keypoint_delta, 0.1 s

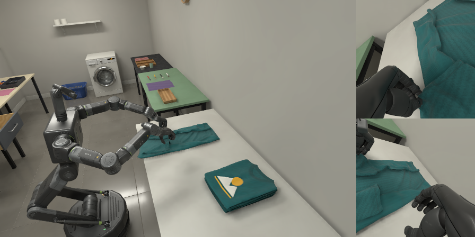R -139 855 1199, 11 99 13, 67 -17 72, 40, tips 15 20 124, 21 74 125, 4 75 125, -13 75 121, -28 76 109. L -197 986 1548, 0 100 0, -87 0 -49, 0, tips 14 -41 124, 22 -53 126, 5 -45 124, -12 -47 122, -28 -49 109. Base. Camera 1817, -4 50 87, 100 7 0

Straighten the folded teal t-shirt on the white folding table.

R500500500503500503497502497t500500500i500500500m500500500r500500501l500500501 L501497499t502483493i498511496m500503498r500500500l500500500 B500500500
